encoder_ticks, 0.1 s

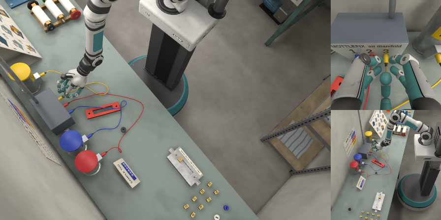R joints 16 60 112 -6 -41 145, 649 -153 72, 74 -15 -66, -64 -47 -61, 27, tips 0 -25 147, 23 -8 147, 11 15 146, 12 -17 93, -17 -6 146. Torso joints 872. Base. Camera 851 408 1323, -35 -9 -93, -62 77 16
2231,2725,3328,1984,1584,3699,27,0,-25,147,23,-8,147,11,15,146,12,-17,93,-17,-6,146,872,0,0,2048

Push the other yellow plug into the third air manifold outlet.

2233,2675,3383,1982,1580,3699,27,0,-24,146,23,-7,147,11,15,146,12,-17,93,-17,-6,146,872,0,0,2048
